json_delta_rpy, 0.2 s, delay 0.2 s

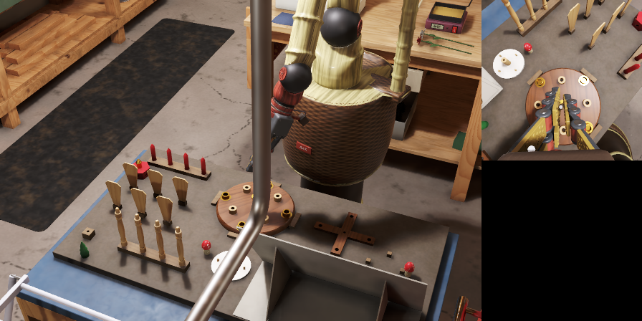R 532 64 194, 37 -20 -91, -48 -88 0, 4. Base. Camera 1538 907 1245, -59 -52 -62, -65 76 -3

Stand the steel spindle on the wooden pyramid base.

{"arm": {"position": {"x": 0.6, "y": 0.2, "z": -1.6}, "grip": 0.15}}
